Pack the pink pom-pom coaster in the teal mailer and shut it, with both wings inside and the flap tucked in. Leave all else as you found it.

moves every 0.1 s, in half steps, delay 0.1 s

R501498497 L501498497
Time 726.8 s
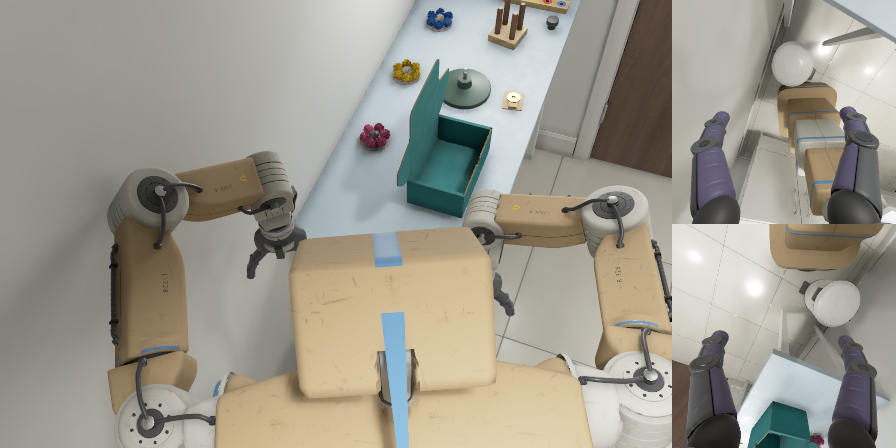C555 R539821410500600500400500498126t500426646i500574647e582726393 L452797423500600500600500502126t500575646i500426647e419698390

B500499502
B499495506
L498496496 B499491511
B499486517
B498481524
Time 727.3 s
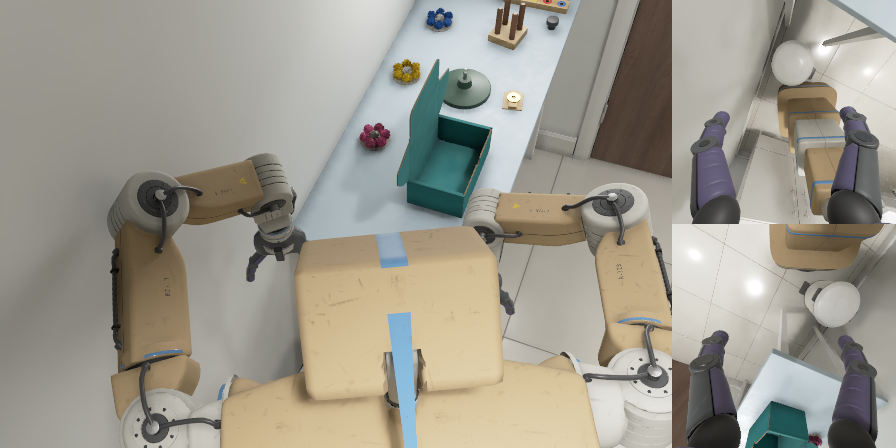C555 R539821411500600500400500495126t500426646i500574647e583726394 L452797422500600500600500505126t500575646i500426647e420698388

B497477530
B497473535
R501496497 B497468540
B497463547
B497460551
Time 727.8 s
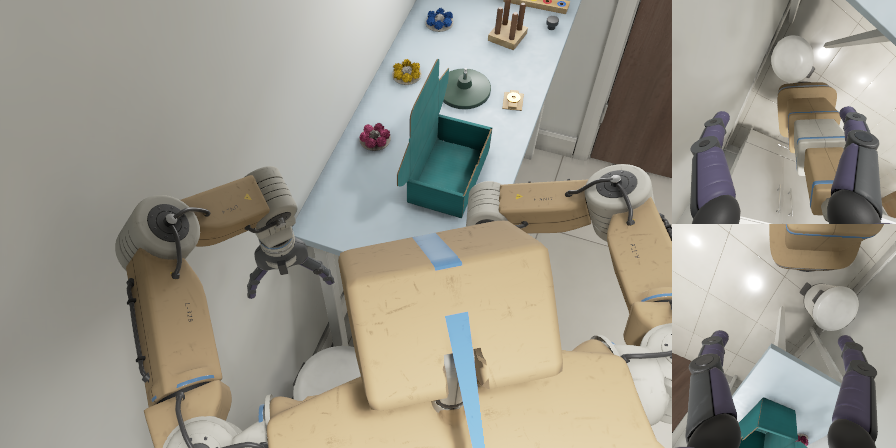C555 R541821415500600500402500481126t500426646i500574647e587726405 L454796413500600500598500519126t500575646i500426647e427698374

B497456556
B496452561
B496448566
B497446569
B497442574
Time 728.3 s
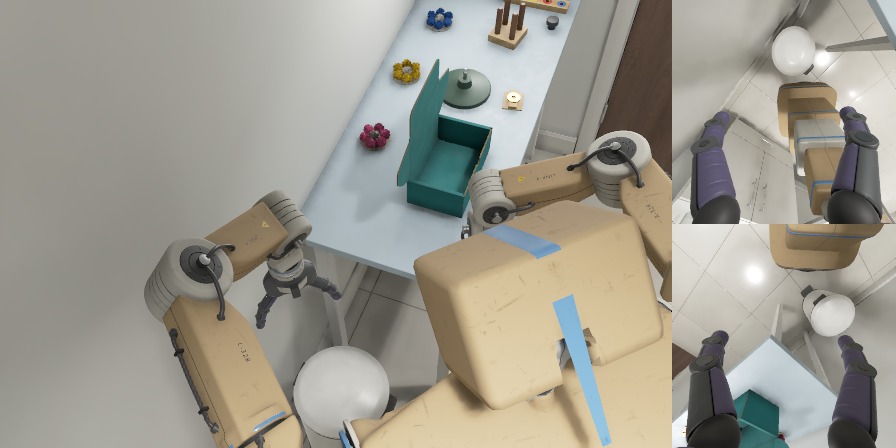C555 R543821421500600500408500461126t500426646i500574647e590726419 L458796401500600500592500539126t500575646i500426647e437698360

B496440576
B496437580
B496436581
B496433584
B496432585
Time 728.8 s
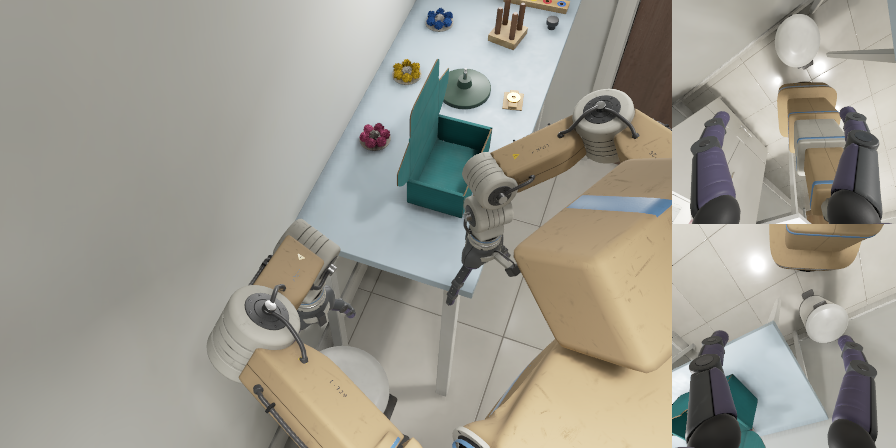C555 R544821430500600500423500436126t500426646i500574647e589726441 L468796387500600500577500564126t500575646i500426647e459698342

B497432586
B497432587
B497431587
B496429589
B496431587
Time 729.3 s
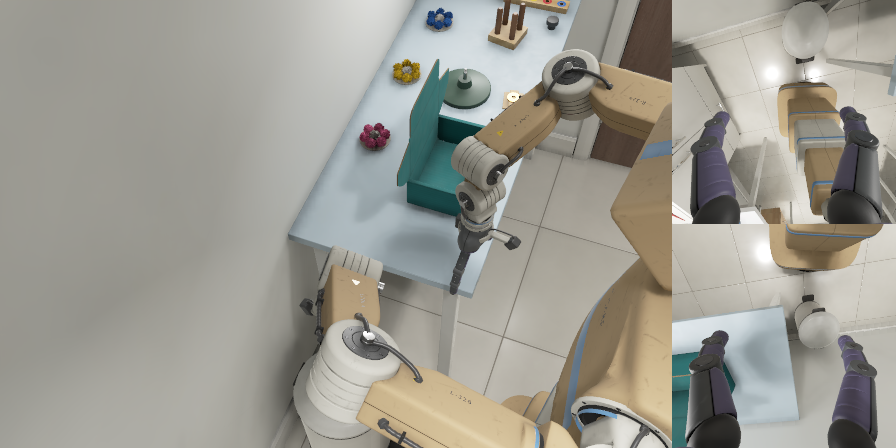C555 R541821441500600500450500414126t500426646i500574647e579726470 L485797375500600500550500586126t500575646i500426647e496698328

B497432587
B497434584
B497435582
L502498499 B496436580
B496437579
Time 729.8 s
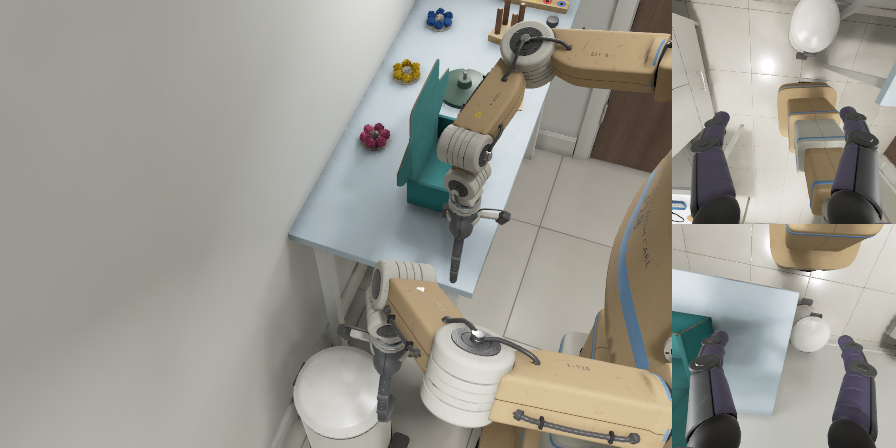C555 R536821449500600500476500403126t500426646i500574647e566726485 L501797369500600500524500597126t500575646i500426647e521698328

B497440576
B497442574
B496446569
B496449565
B497451562
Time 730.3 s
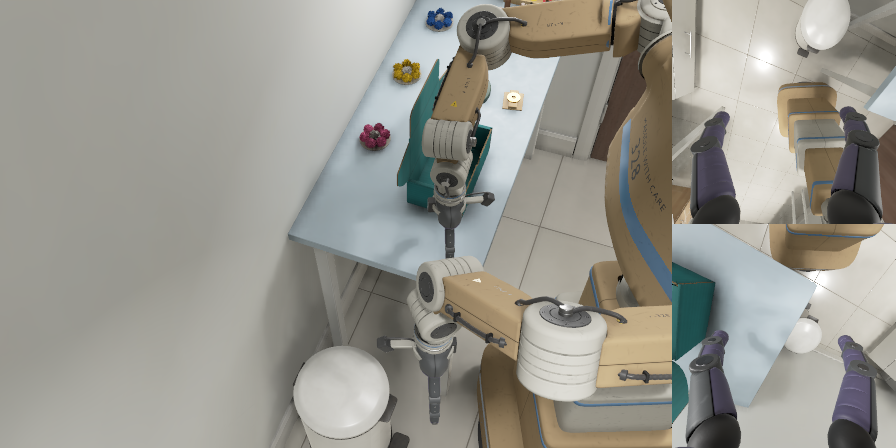C555 R529821455500600500505500400126t500426646i500574647e545726499 L519797369500600500495500600126t500575646i500426647e553698336

B497455557
B497459552
B497463546
B497467542
B497472536
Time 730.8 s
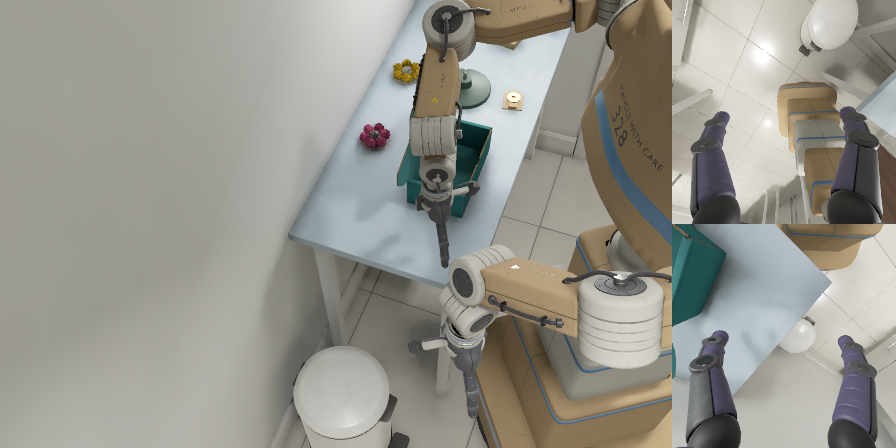C555 R524821458500600500524500403126t500426646i500574647e531726504 L529796371500600500476500597126t500575646i500426647e569698345

B498476531
B498481524
B498486518
B499490512
B500495507
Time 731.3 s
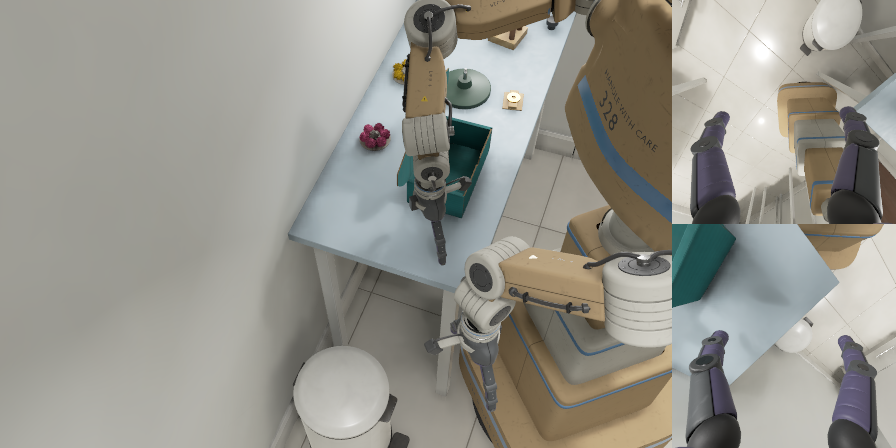C555 R521821459500600500532500405126t500426646i500574647e525726505 L534796373500600500468500595126t500575646i500426647e576698350

hold
hold
hold
hold
hold
R482494504498498501500t500506500i500493500 L502494499506490499500t500493500i500507500
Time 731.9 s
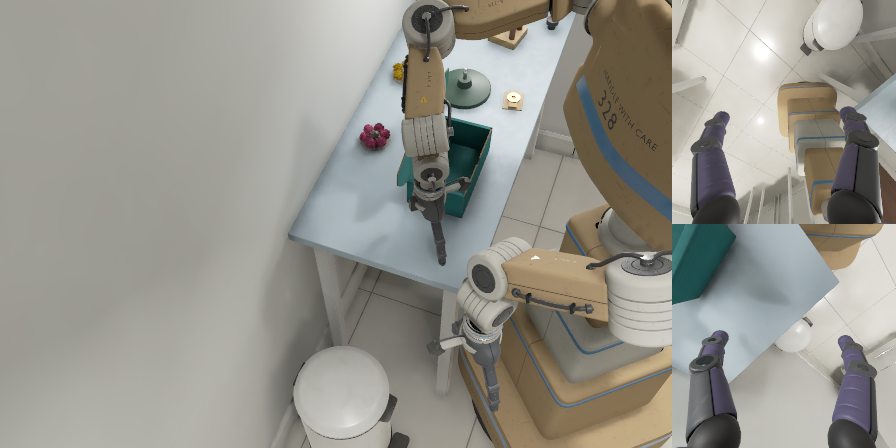C555 R521821458500600500532500405126t500426646i500574647e524726505 L534797372500600500468500595126t500575646i500426647e576698350

R457486507499496503500t500512500i500488500 L502490495512478497500t500488500i500512500
R438470518497494503500t500511500i500489500 L503488492518468496500t500489500i500512500
R427450532496492506500t500508500 L502486490522460496500t500491500i500511500
R429434551494488507500t500503502i500492502 L503486492526454494500t500493500i500511500
R435426565495486509500t500498500i500498500 L503486492530448493500i500511500
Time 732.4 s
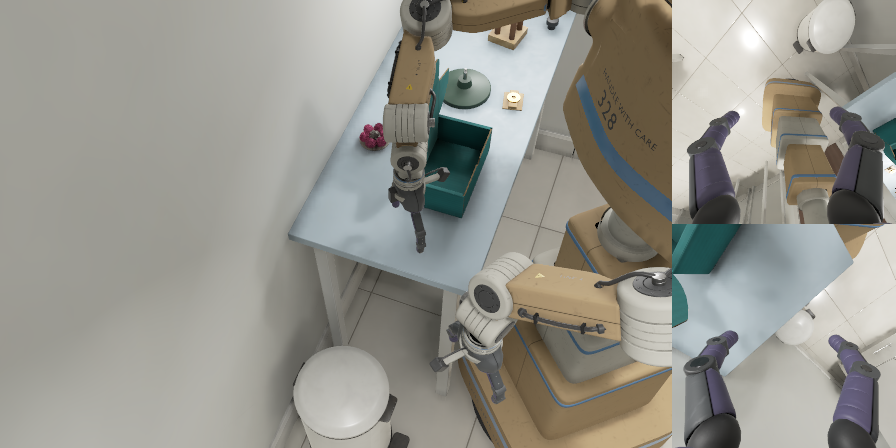C555 R506814463497600497537499407106t500439647i500561647e522719513 L534794371501599515444488582103t500560646i500441647e581700342

R448428577495484509500t500500499 L503486492532446494500t500495500i500511500
R455430589494484511500t500501499 L505488491532444494500t500494500i500511500
R469438598493484510500t500505500i500493500 L505490491532446494500t500492500i500511500
R475446607493482510500t500515501i500478500e530464603 L505490491532446494500t500492500i500504500
R482458614493480510500t500505500i500495500 L502490490532444494500t500492500i500505500
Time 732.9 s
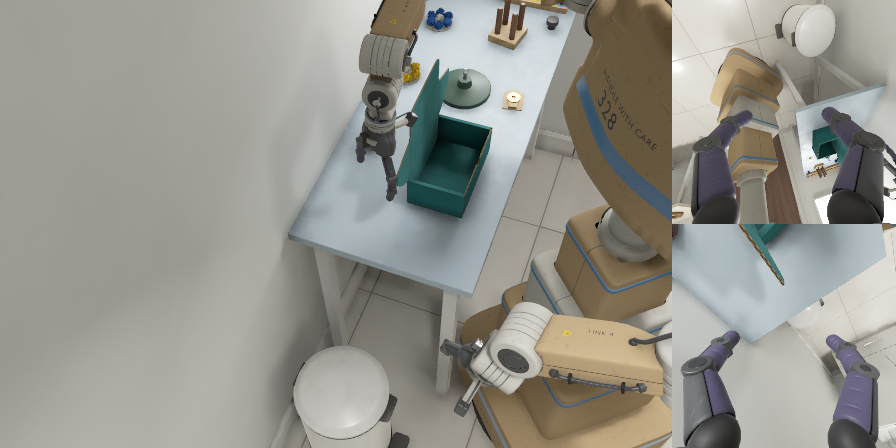C555 R494798483490599492549498413102t500440646i500558647e525710534 L534792369494592539414476545079t500552646i500456647e590706330

R492470616494482511500t500497499i500507499 L504490489532444492500t500492500
R497482623494482511500 L504492489532444494500t500497500i500501500
R504494622493482510500 L505490491532444494500t500498500i500511499
R510506621493484510500 L507490490532444494500t500497500i500501500
R514516619493484510500 L506492489532446494500t500492499i500510499
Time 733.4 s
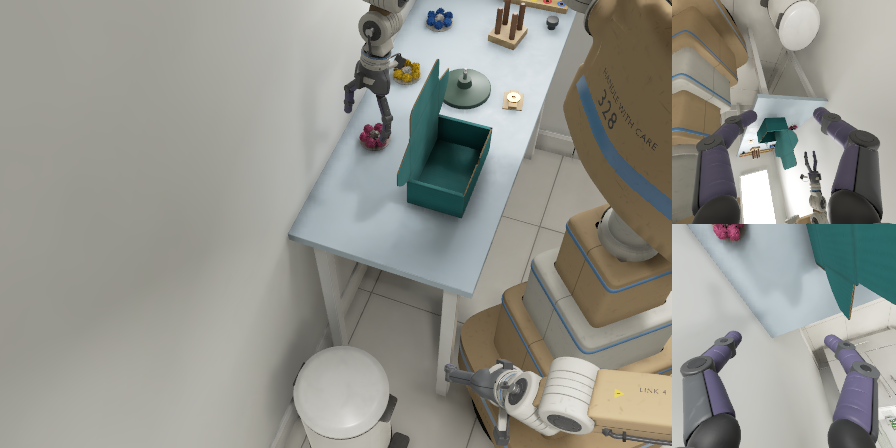C555 R491791514482597483564498423100t500441646i500557647e540708563 L534789367474579556403477489065t500543646i500461647e605716319

R518528615495486509500 L503496488531446495500t500497500i500496500
R521538612497488508500 L503498488531448495500
R522546600497490508500 L504500489529452495500t500502500
R519548584498492505500 L505504491525458497500
R515544557499496503500 L504508494519470498500
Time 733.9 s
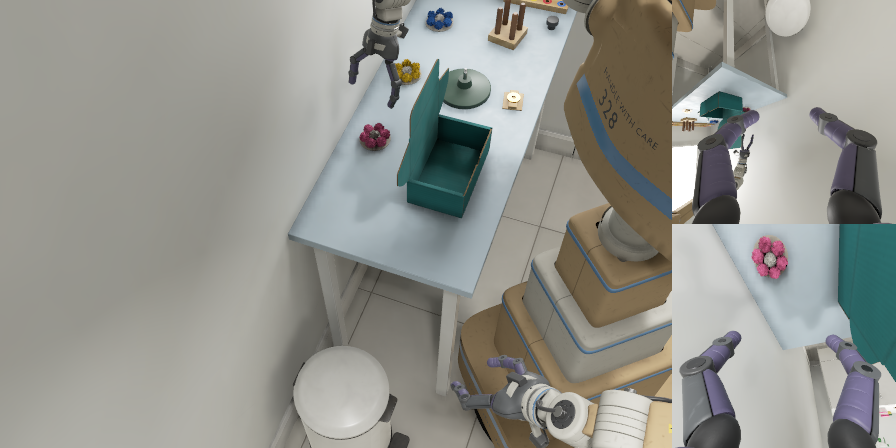C555 R495800544478594475573499432101t500441646i500558647e559714578 L534788364451565558420492441060t500539646i500462647e621724313

R511534533 L502510495513480499500
R507518515501500502500 L503508497506488499500
R504504505
hold
hold
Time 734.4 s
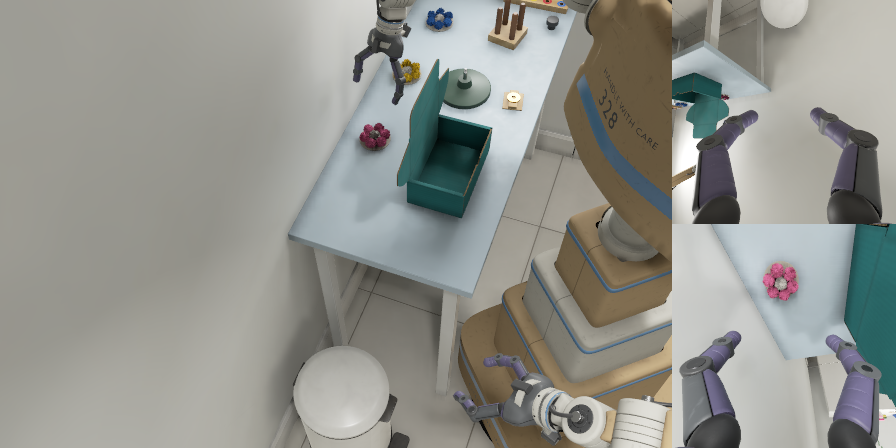C555 R497808552477594474574500433101t500441646i500558647e561715580 L534791363442561554431500427062t500539646i500461646e626727312

hold
hold
R503496497 L504496498
R503494497 L504494500
hold
hold
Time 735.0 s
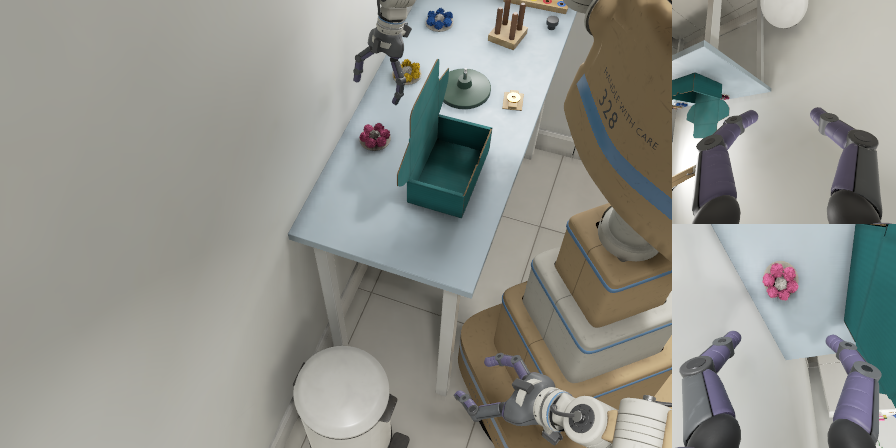C555 R497808552477594475574500433101t500441646i500558647e561715580 L534790364442561555431500427062t500539646i500461646e626727312

hold
R504502498 L502504499
R504514498e497522499 L502516499e501532502
R502532499e500546500 L502534499e506564504
R502544499e500558500 L504546500e507578506
R502546499e499558498 L503546501e505576506
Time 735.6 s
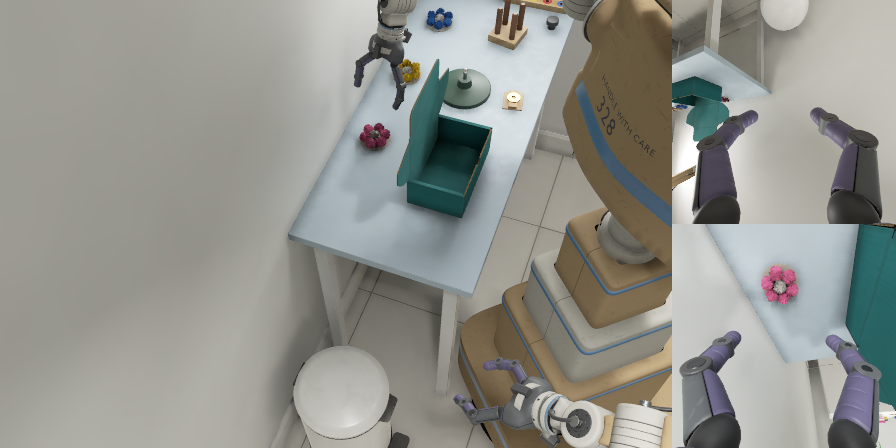C555 R497815552477594475574500433101t500441646i500558647e562723580 L534797363442561555431500427062t500539646i500461646e627738313

R502540499e500554500 L502542499e503572507
R503530501e500544500 L504532498e503560505
Re500526500 L504514498e503542507
Le498516505
hold
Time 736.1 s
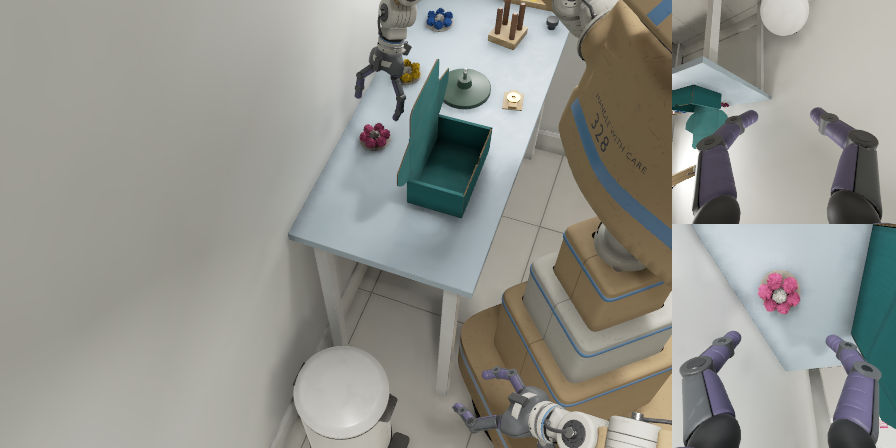C555 R497821552477594475574500433101t500441646i500558647e562732580 L534804363442561554431500427062t500539646i500461646e629750314

hold
hold
R500520500
R496542502
R495554503500502500500
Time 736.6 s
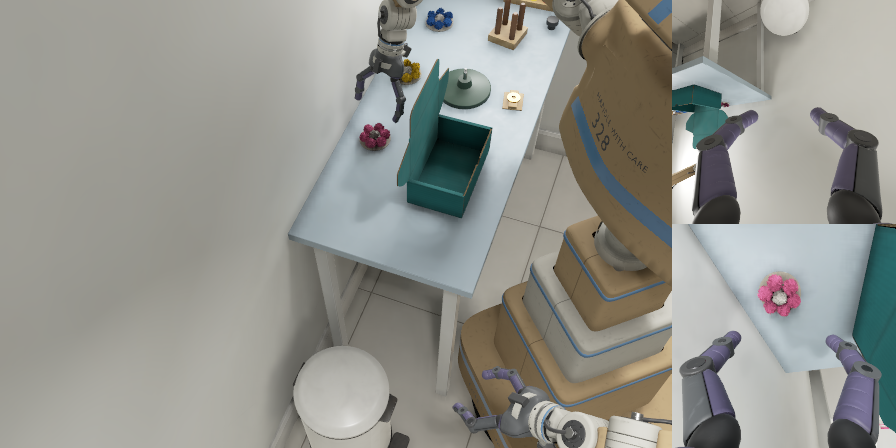C555 R497825552477594474574500433101t500441646i500558647e562732580 L534804363442561555431500427062t500539646i500461646e629751314

R495556503
R495558503
R497556503501502502500
R498552501
R498544501
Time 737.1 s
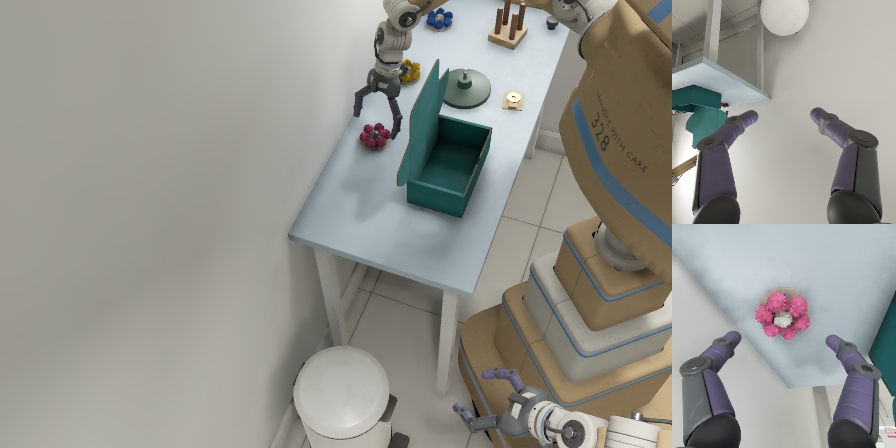C555 R495840553477594474573499432101t500441646i500558647e557741576 L534804363442561555431500427062t500539646i500461646e629751314

R502538499
R502532499
R503518501
hold
hold
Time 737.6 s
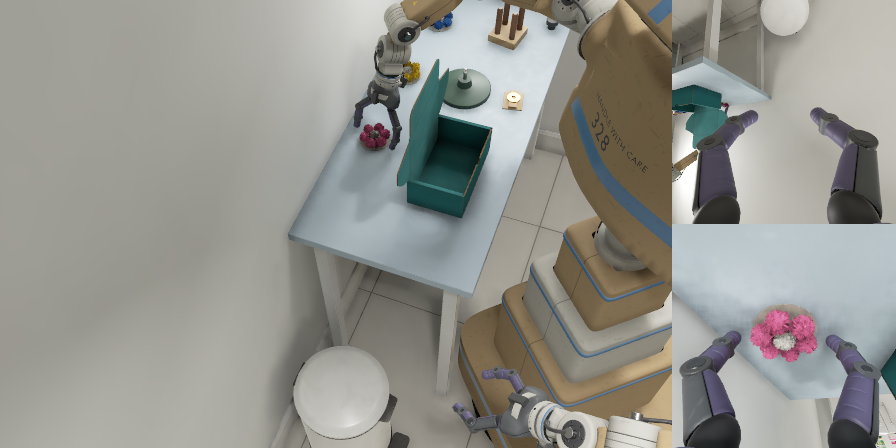C555 R495849553477594475573500432101t500441646i500558647e555747572 L534804363442561555431500427062t500539646i500461646e629751314

hold
Rt500508500i500494500
Rt500514500i500488500
Ri500488500
Ri500488500
Ri500495500
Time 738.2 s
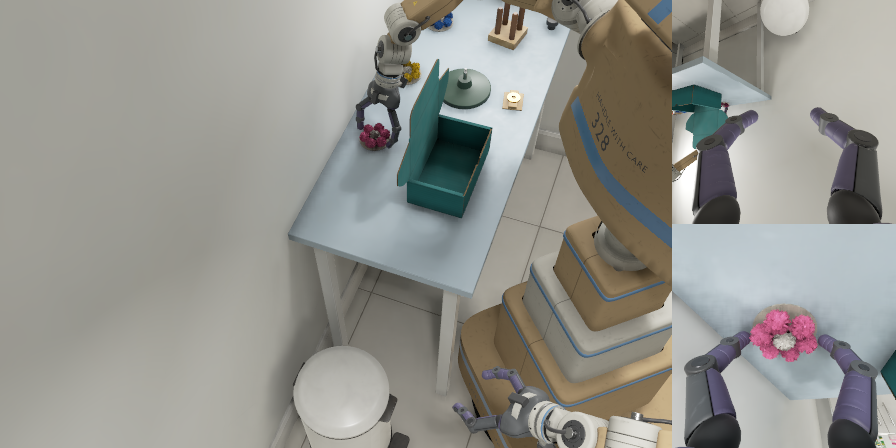C555 R495849553477594475573500432078t500453646i500548647e555747572 L534804363442561555431500427062t500539646i500461646e629751314

Rt500495500i500493500
Rt500507500i500479498
Rt500519499i500466494
Rt500525498i500466493
Rt500528496i500464490
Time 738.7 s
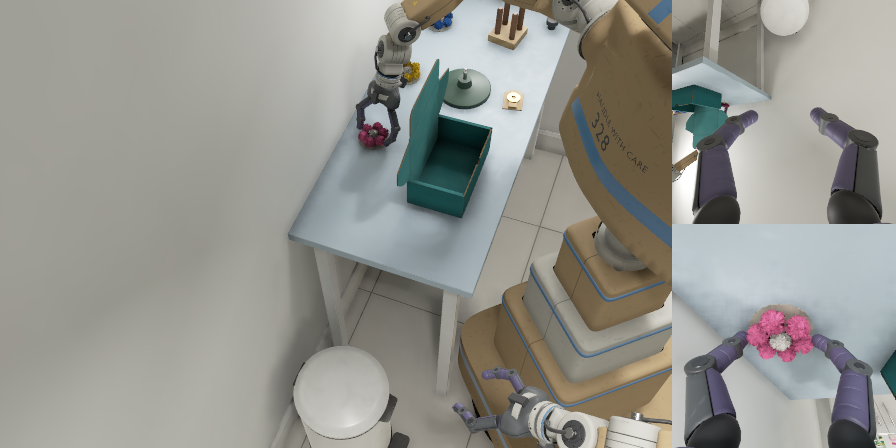C555 R495849553476594475573500432071t500452646i500540647e555747572 L534804363442561555431500427062t500539646i500461646e629751314

Rt500525496i500468492
Rt500520497i500473494
Rt500514499i500480497
R502492499t500507500i500488499
R502472499t500505500i500491499
R502448499t500503500i500493499
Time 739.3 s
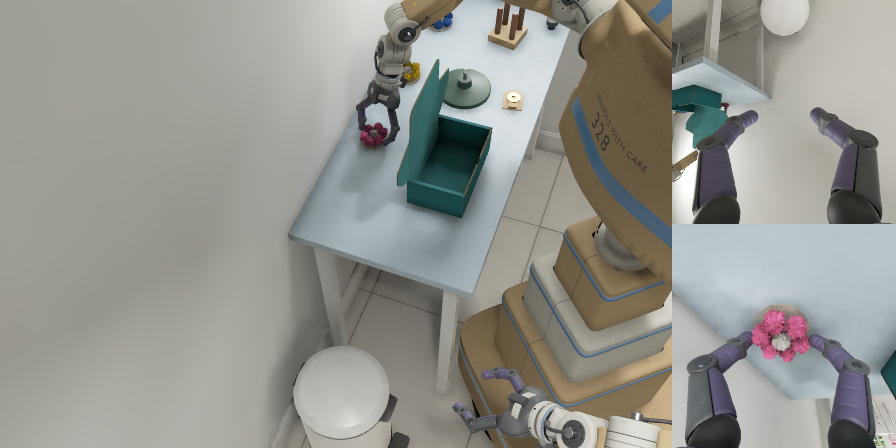C555 R495848553477594475573500432063t500457646i500536646e555746573 L534804363442561555431500427062t500539646i500461646e629751314

R501424497502500499500t500503500i500494499
R501410493t500507499i500491499
R495404476501498497500i500492499
R489410452501498497500t500506499
R479426426503498497500t500504500i500493499
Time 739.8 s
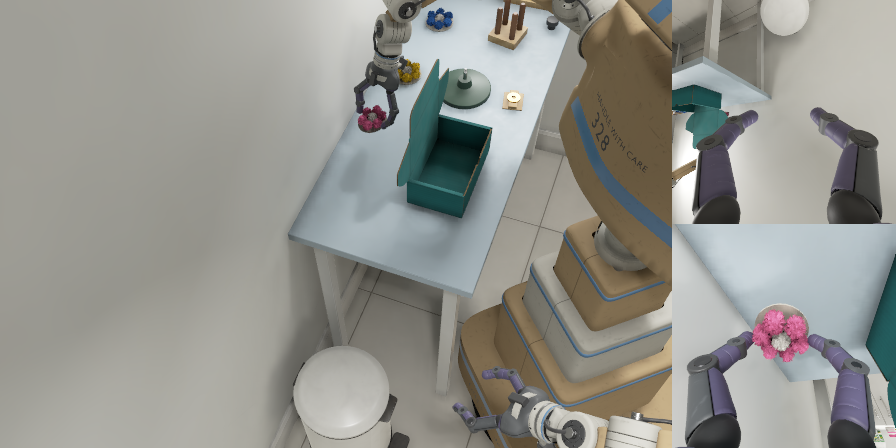C555 R494830551477594476573501432062t500458646i500536646e558737577 L534804363442561555431500427062t500539646i500461646e629751314

R474446406503498497500
R470458393503498497500t500504500
R469466391503498497500t500505500
R469470391503498497500
R468470389503498497500e429504423
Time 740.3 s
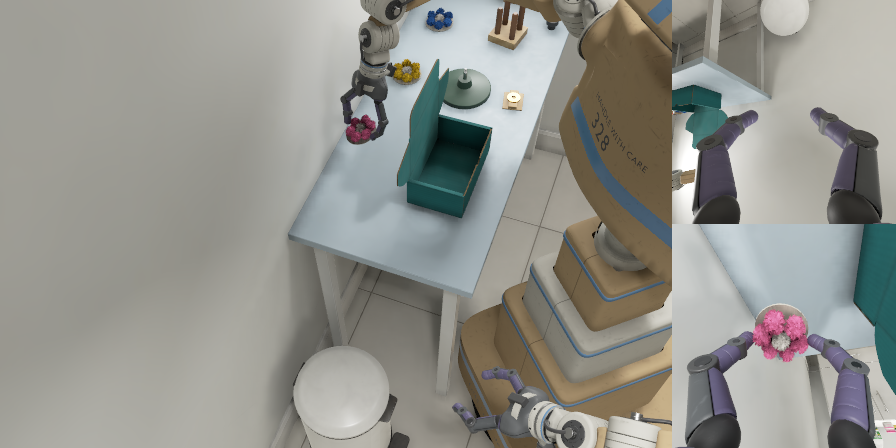C555 R486816524480596478574500433061t500458646i500536646e543740565 L534804363442561555431500427062t500539646i500461646e629751314

R473472389503498497500e431488417
R480472390e437476417
R493474386504498498500e445468415
R509478386504498498500e456464419
R530482393504498498500e467464429
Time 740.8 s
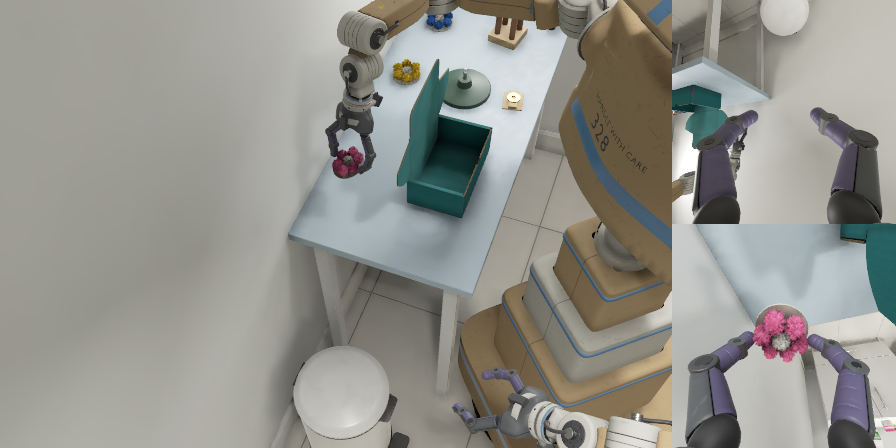C555 R481810497483596480575500434061t500458646i500536646e530736548 L534804363442561554431500427062t500539646i500461646e629751314

R550486399503498497500e474468435
R571494412503498497500e480474443
R587500422e485484449
R595502434501498497500e487486453
R599504438501498497500e489484448
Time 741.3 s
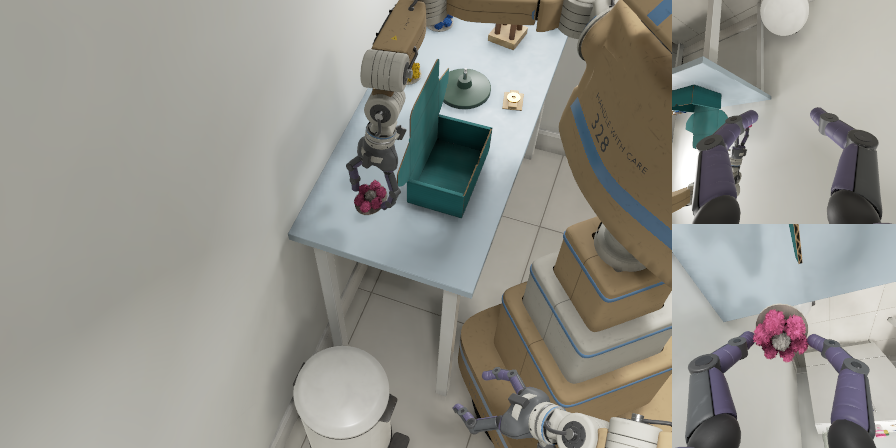C555 R495808472485597483576501435060t500458646i500535646e524728532 L534804363442560555431500427062t500539646i500461646e629750314

R604508448503498497500e489480443
R605506451e492480440
R603512461e495488436
R596508464500498496500e500492434
R576508474
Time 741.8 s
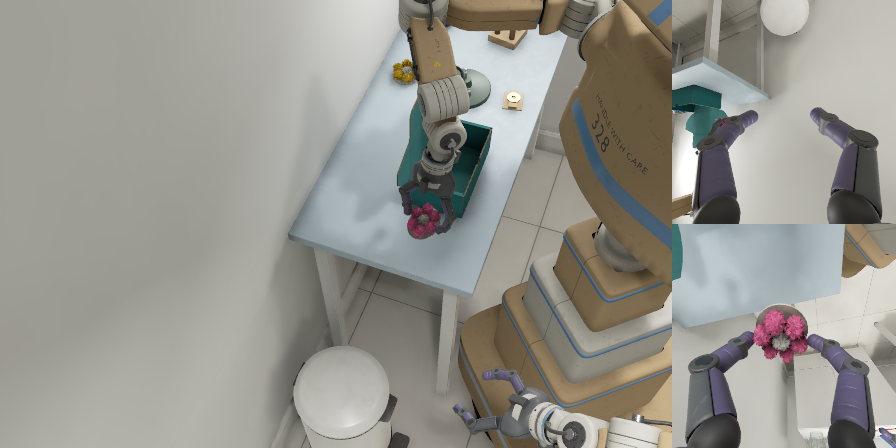C555 R522810458486598484577501436060t500458646i500535646e522723517 L534804363442560555431500427062t500539646i500461646e629750314

R552504485501500497500
R528500494
hold
R503498501
hold
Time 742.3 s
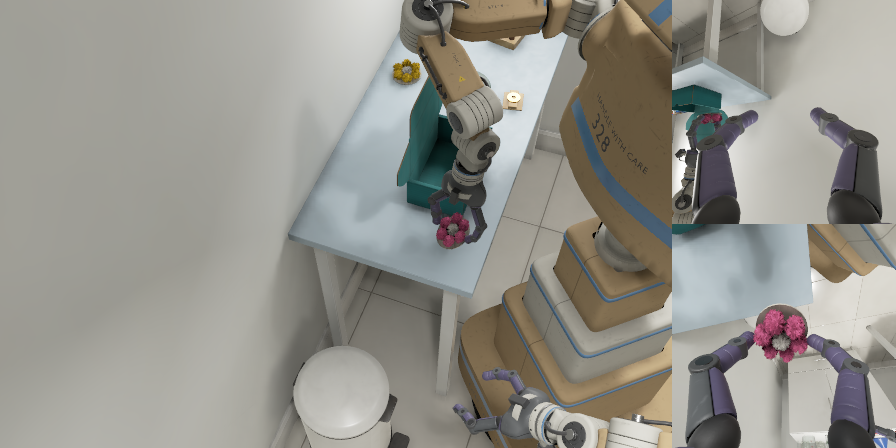C555 R534812453488598485577500437060t500459646i500535646e522724508 L534804363442560555431500427062t500539646i500461646e629750314

hold
B499498494
B498495483
B497492470
B495488458
B494485448
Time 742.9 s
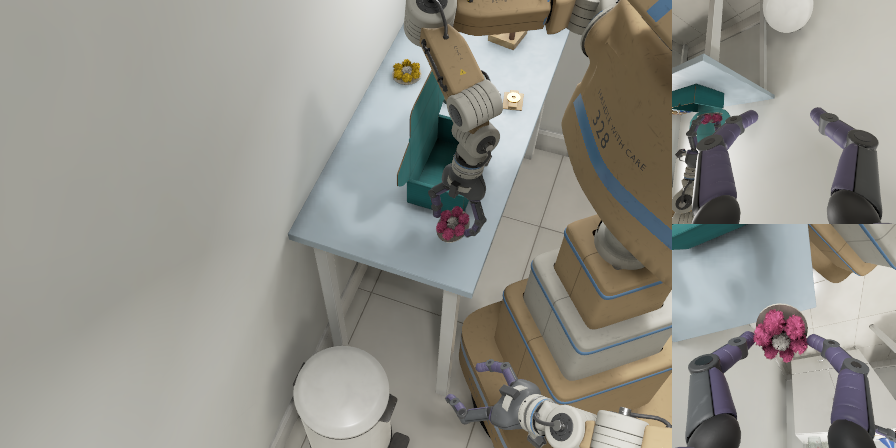C555 R534812459487598486574500433060t500459646i500535646e525724515 L530804369445560557428500431062t500539646i500461646e622750316

B493483439
B492481431
B491479425
B490478421
B490477420
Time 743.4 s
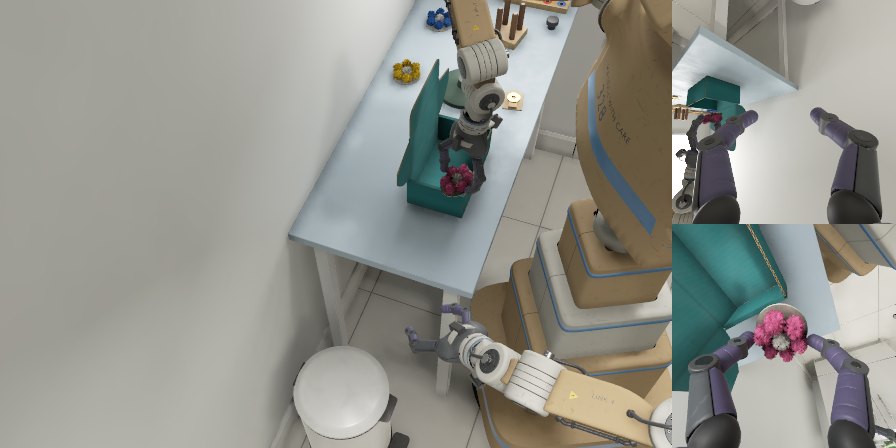C555 R540812489484598489557500418060t500459646i500535646e543724545 L516804402459560568414500449062t500539646i500461646e593750330

B490478421
B491479425
B492481431
B492482437
B493485445
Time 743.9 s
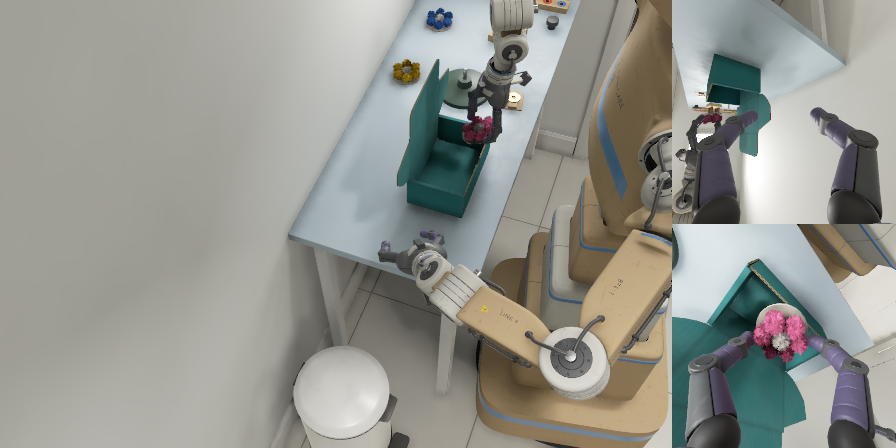C555 R557812526481598494530500405060t500459646i500535646e581724580 L508804450482561577403500477062t500539646i500461646e559750360

B495488456
B496491469
Rt500505500i500494500 B498494481
hold
hold
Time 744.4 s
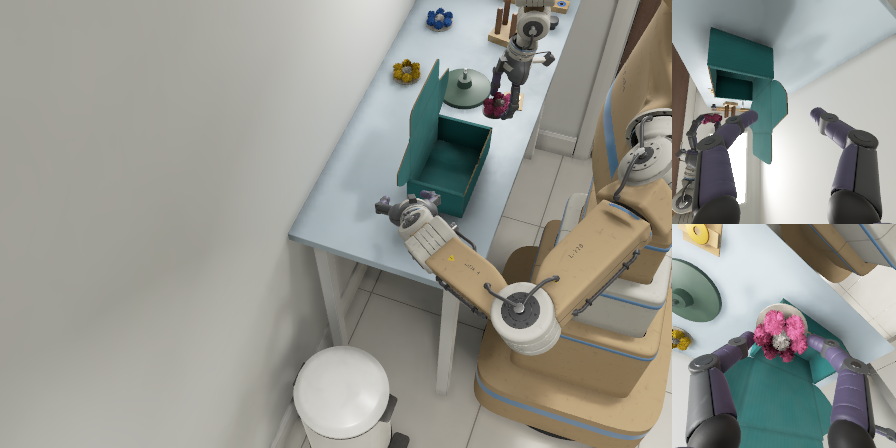C555 R568812538481598496518500402059t500459646i500535646e594724588 L510804469491561579401500489062t500539646i500461646e550750371

R502498499
hold
hold
hold
R480506490 L503498505t500495500i500505500
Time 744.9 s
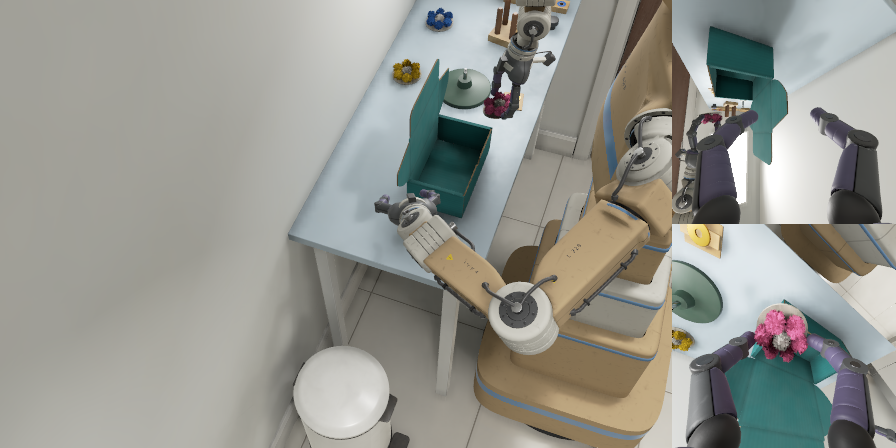C555 R568812538481598497518500402059t500459646i500535647e594724588 L510804469491560579401500489062t500539646i500461646e550750371

R455514475500502500500 L502502510
R434522462 L501504511t500495500i500505500
R423524458 L501502511500502500500t500495500i500505500
R420526456501502502500 L501502513t500499500i500502500
R423530457 L502502514t500493499i500511498
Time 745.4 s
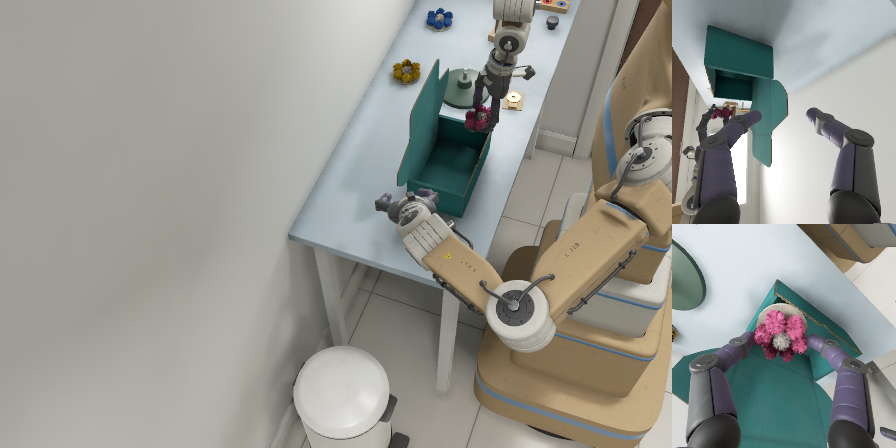C555 R552817530482598497517500401059t500460646i500535647e587729574 L509805471492560579401500490049t500533646i500467647e549752373

R437546465499502503500 L501502513t500498500i500503500
R459562477 L502500510t500493499i500509499
R480576490 L502500510t500501501i500497501
R495580498 L502500510500502500500
R503574501 L501502511
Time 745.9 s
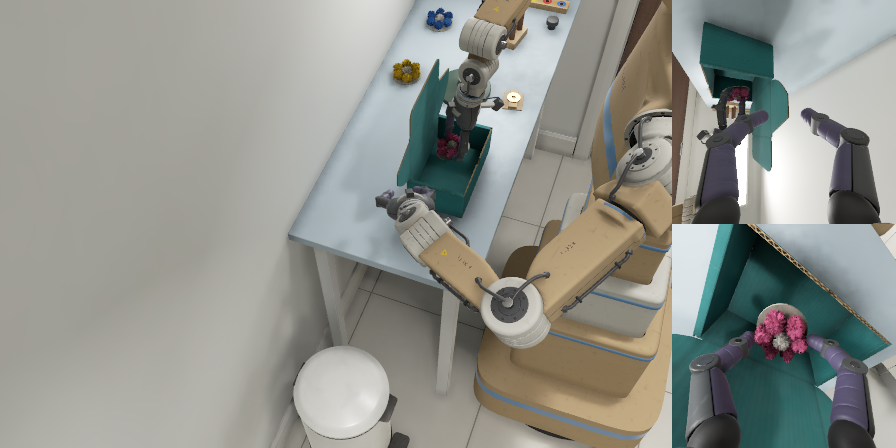C555 R540831523482598497516500401059t500460646i500535647e584738562 L509807474492560579400500490037t500528646i500474646e548753375

R503562501 L502502510t500501500i500498500
R503548503 L502502510
R503536501e502520481 L502502510
R503518501
hold
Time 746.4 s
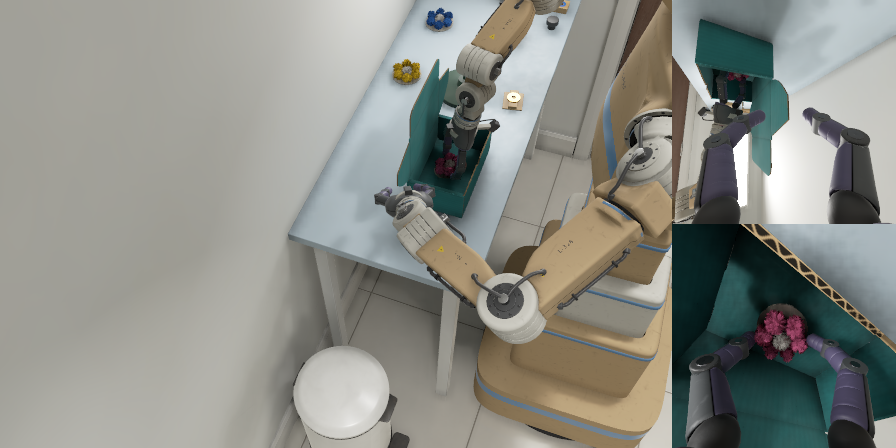C555 R539848523481598497516500401059t500460646i500535647e585748557 L509808477493560579400500491044t500530646i500470646e547754378

hold
hold
hold
R506498504 L503496503
R507498506 L504496505
hold
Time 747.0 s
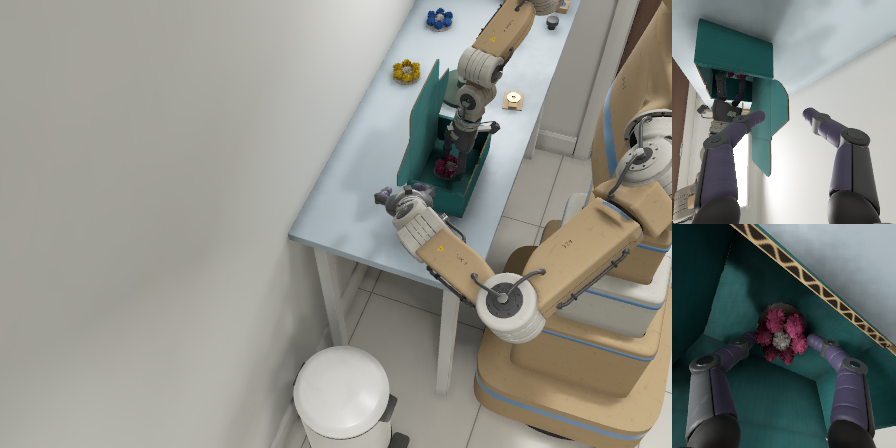C555 R540848524481598497516500401059t500460646i500535647e585748558 L509808477493560579400500491044t500530646i500470646e547754378

hold
hold
R503496501t500503499i500495499
Rt500501500i500499500
R503494501t500499500i500501500
Rt500496500i500504500
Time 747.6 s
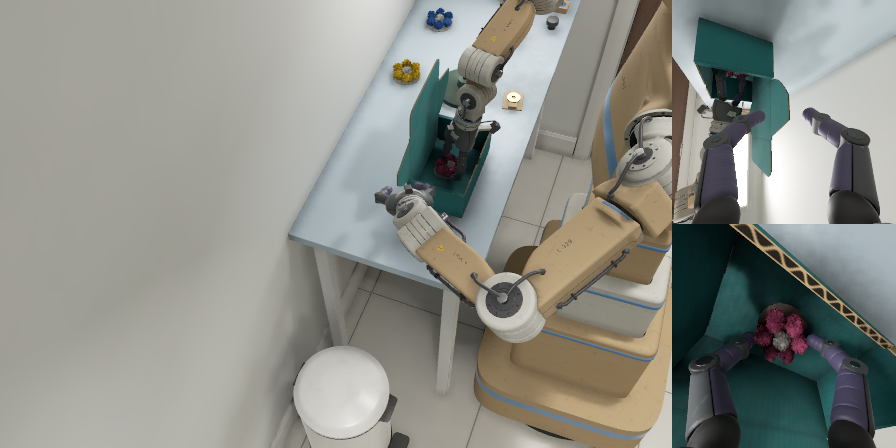C555 R540848524481598497516500401060t500459646i500535647e585748558 L509808477493560579400500491044t500530646i500470646e547754378

Rt500495500i500507500
Rt500484500i500519500
Rt500488500i500516500
Rt500493500
R504496500
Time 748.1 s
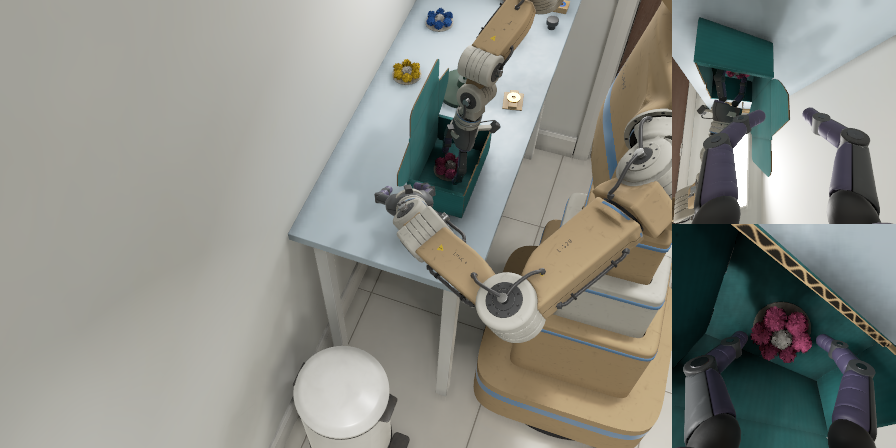C555 R540848524481598497516500401091t500445646i500552647e585748558 L509808477493560579400500491044t500530646i500470646e547754378

R504492500
R503470503
R503444503
R503420501
R504408500
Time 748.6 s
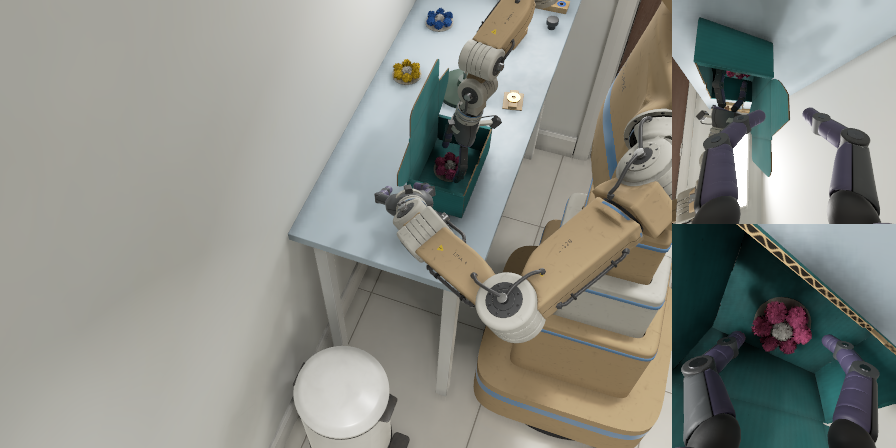C555 R540840524480598497516500401092t500445646i500554647e584741562 L509808477493560579400500491044t500530646i500470646e547754378

R508404498
R512416497
R510448498
hold
hold
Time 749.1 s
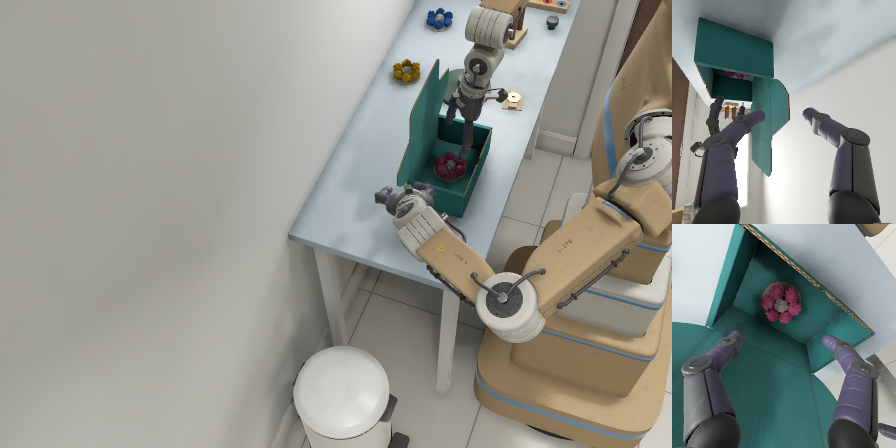C555 R541821523480598497516500401092t500445646i500554647e584731565 L509808477493560579400500491044t500530646i500470646e547754378

hold
R507472510496496506500t500508500i500495500
R513446523493490514500t500514500i500489500
R522440543490484522500i500489500e537462593
R532454560489480525500i500489500e557480613
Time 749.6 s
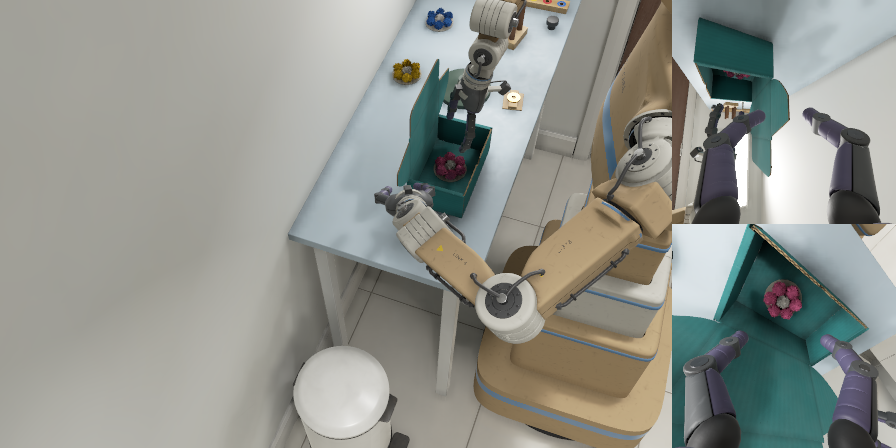C555 R542816525476597494519499402081t500452646i500550647e586728572 L509808477493560579400500491044t500530646i500470646e547754378

R540470572485476529500i500489500e586500632
R544486576484476532500t500502500i500488500
R542496580483474534500t500506500i500490500
R536502582483474534500t500510500i500495500
R525504588484474536500t500503499i500495499
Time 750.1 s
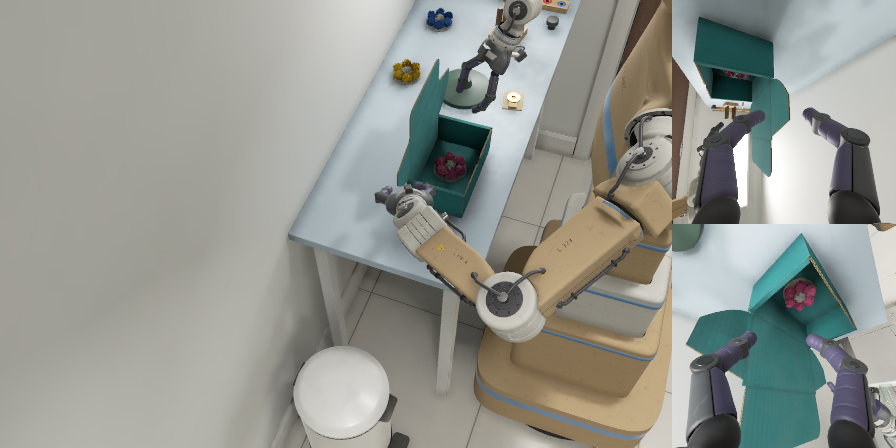C555 R551809543454586475540495408056t500461646i500533647e610729604 L509808477493560579400500491044t500530646i500470646e547754378

R513504589484474536500t500510498i500483496
R497500589485476534500t500503499i500495499
R488496583488482527500t500510498i500489497
R482494566491486519500t500499501i500508502
R483492548493490514500
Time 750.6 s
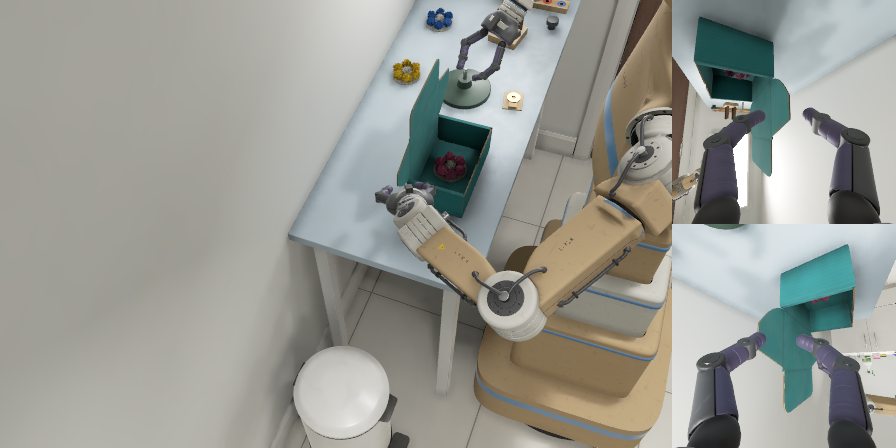C555 R551809567439564453560499420031t500473644i500521644e641737617 L509808477493560579400500491044t500530646i500470646e547754378

R491492524497496508500
R499496507
hold
hold
hold
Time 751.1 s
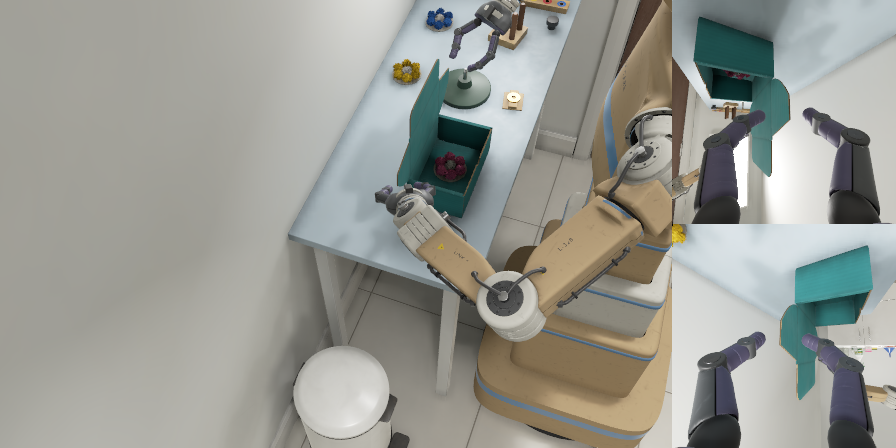C555 R550808571438560450563500422043t500470646i500529647e642738617 L509808477493560579400500491044t500530646i500470646e547754378

hold
R500496496
L501498497
R500498496
R501498497
hold
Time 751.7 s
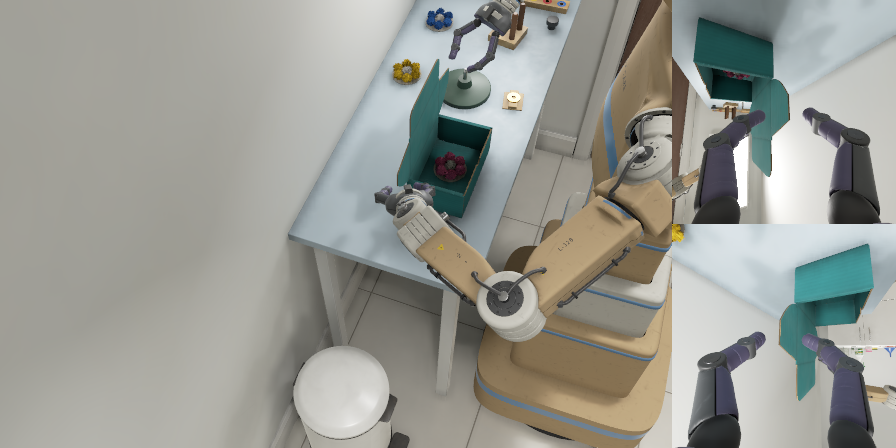C555 R549808571438560450563500422043t500470646i500529647e642738617 L509808477493560579400500491044t500530646i500470646e547754378

hold
R490508489t500505500i500495500 L502508514t500494500i500505500
R477520480 L500520529
R470528474t500505500i500495500 L498528538
R470528474t500505500i500495500e453516484 L497528541t500494500i500505500
R473526475t500505500i500495500 L500524538t500494500i500505500
